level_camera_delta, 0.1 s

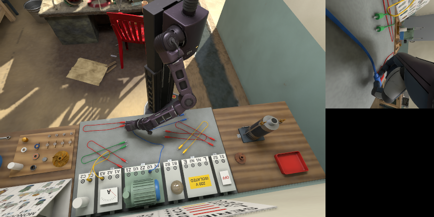R -189 1011 390, -32 76 57, -87 0 -49, 3, tips 14 25 93, 16 44 92, 6 36 55, -8 34 49, -18 34 45. Base. Camera 1026, 3 89 46, 100 -3 0

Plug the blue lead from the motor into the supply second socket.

R498475500500500500497t503524482i506477477m500500499r500500499l500500499 B500500500
